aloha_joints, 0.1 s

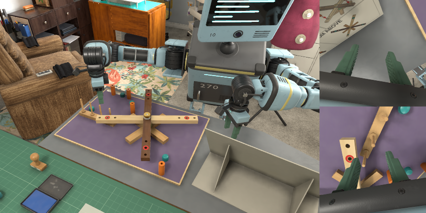R joints 136 87 -81 103 -83 113 82, 396 -527 152, 0 0 -100, -90 -43 0, 47. L joints 134 22 -85 103 104 -97 18, 455 52 130, -1 -1 -100, -90 -44 1, 51. Torso joints 350. Base. Camera 1192 -79 798, -77 -17 -62, -22 97 1
[2.332, 0.388, -1.479, 1.793, 1.816, -1.690, 0.311, 0.47, 2.372, 1.517, -1.415, 1.797, -1.456, 1.972, 1.426, 0.43, 0.350, 0.000, 0.000, 0.000]

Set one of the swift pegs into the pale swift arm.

[2.332, 0.388, -1.479, 1.792, 1.816, -1.690, 0.311, 0.47, 2.345, 1.539, -1.425, 1.778, -1.489, 1.941, 1.348, 0.43, 0.350, 0.000, 0.000, 0.000]
